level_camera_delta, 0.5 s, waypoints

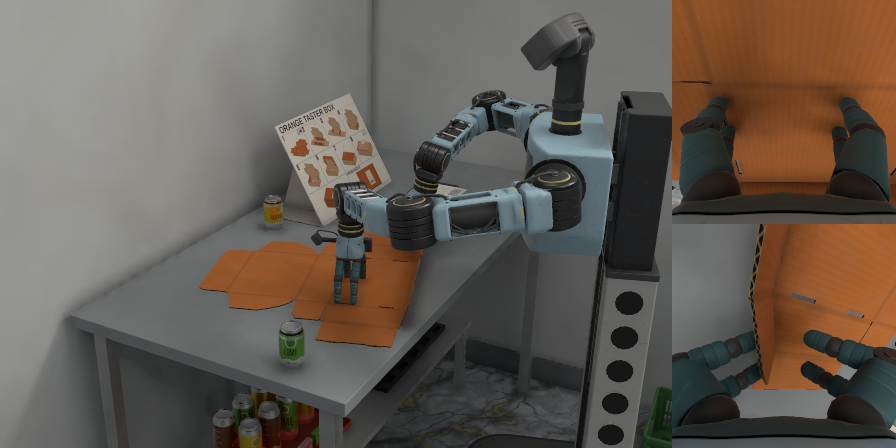R 187 880 2010, -22 98 -3, -97 -22 -11, 34, tips 19 -25 109, 19 25 109, -19 25 109, -19 -25 109. L 30 908 1807, 0 100 0, 19 0 98, 112, tips 19 66 131, 19 -66 131, -19 -66 131, -19 66 131. Base. Camera 922, 0 38 92, 100 0 0

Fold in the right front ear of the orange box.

R458492469486416527501t500500500i500500499m500500500r500500500 L501511499500500500489t499498502i500506503m500511504r500492502
